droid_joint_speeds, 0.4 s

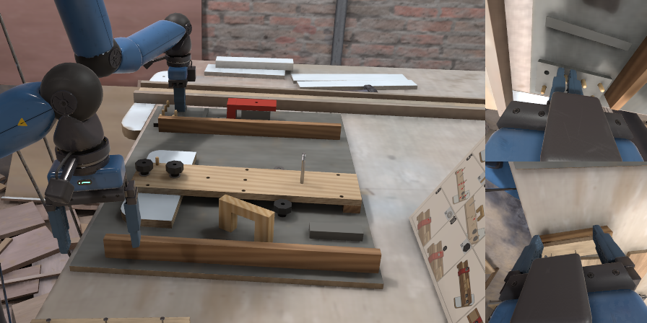R joints -13 -17 133 0 -113 -95, 321 -160 948, 6 1 -100, 95 31 6, 90. L joints 77 10 86 0 -95 -63, 177 622 841, 1 0 -100, 23 -97 0, 9. Torso joints 758. Base. Camera 654 -749 1411, -19 87 -46, 98 22 2

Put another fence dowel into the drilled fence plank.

[0.00, 0.00, 0.00, 0.00, 0.00, 0.00, 0.04, 0.00, 0.00, 0.03, 0.00, -0.03, 0.00, 1.00, 0.000, 0.000, 0.000, 0.000]
